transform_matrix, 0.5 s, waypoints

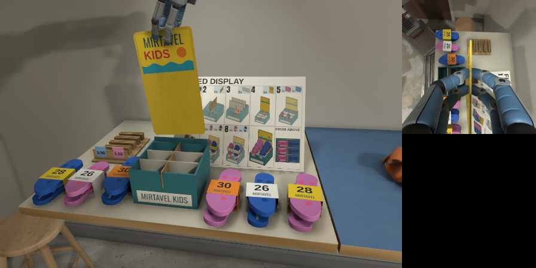R 839 49 414, -24 36 -90, 69 72 10, 0, tips 19 -4 146, 18 8 146, -18 6 146, -18 -6 146. Base. Camera 514 -662 475, 47 78 -41, 85 -53 -4
matrix: -0.681 0.692 -0.239 0.839 0.602 0.715 0.355 0.049 0.417 0.098 -0.904 0.414; gripper: 0.000; thumb: 0.019 -0.004 0.146; index: 0.018 0.008 0.146; middle: -0.018 0.006 0.146; ring: -0.018 -0.006 0.146
base: 0.000 0.000 0.000

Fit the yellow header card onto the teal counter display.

matrix: -0.690 0.680 -0.248 0.840 0.597 0.729 0.336 0.052 0.409 0.083 -0.909 0.402; thumb: 0.019 0.024 0.127; index: 0.018 -0.031 0.116; middle: -0.018 -0.032 0.117; ring: -0.018 0.034 0.116
